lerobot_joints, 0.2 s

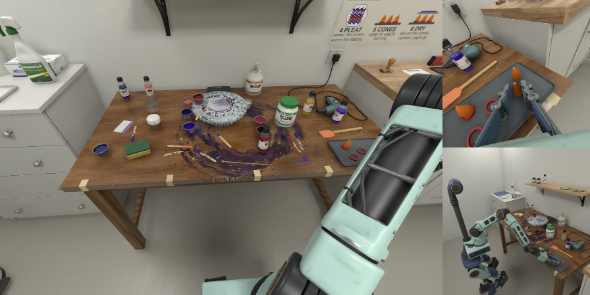R joints 44 52 -19 91 -60 -35 -128, 518 -577 39, 71 -41 -57, -50 -87 1, 24. Torso joints 256. Base. Head -4 45. Camera 1 129 615, 71 -5 -71, -7 -100 0
{"j1.pos": 44.4, "j2.pos": 52.5, "j3.pos": -19.2, "j4.pos": 90.8, "j5.pos": -59.9, "j6.pos": -35.3, "j7.pos": -128.2, "grip.pos": 18, "t1.pos": 255.8, "forward.pos": 0.0, "left.pos": 0.0, "turn_left.pos": 0.0, "pan.pos": -4.0, "tilt.pos": 44.9}

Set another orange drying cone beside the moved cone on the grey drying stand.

{"j1.pos": 44.4, "j2.pos": 51.3, "j3.pos": -19.3, "j4.pos": 91.1, "j5.pos": -61.2, "j6.pos": -34.9, "j7.pos": -127.0, "grip.pos": 16, "t1.pos": 255.8, "forward.pos": 0.0, "left.pos": 0.0, "turn_left.pos": 0.0, "pan.pos": -3.9, "tilt.pos": 44.9}
